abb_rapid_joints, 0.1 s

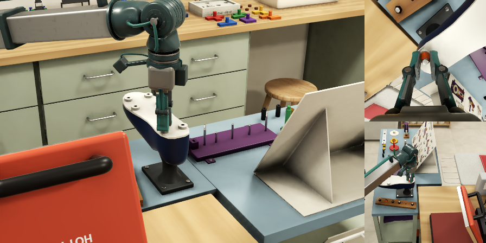R joints 49 100 238 238 0 -100 169, 650 -699 169, 0 0 -100, 62 78 0, 15. Torso joints 648. Base. Camera 215 -1620 667, 41 80 -44, 89 -46 1
MoveAbsJ [49.4,100.4,238.0,238.0,0.1,-100.3,169.2], vmax, fine, tool0;
g_MoveTo 15.5;
Set_torso [647.9];
Set_base [0.0,0.0,0.0];

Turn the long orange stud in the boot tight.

MoveAbsJ [49.4,100.4,238.0,238.0,0.1,-100.3,169.9], vmax, fine, tool0;
g_MoveTo 0.0;
Set_base [-0.2,0.0,0.0];
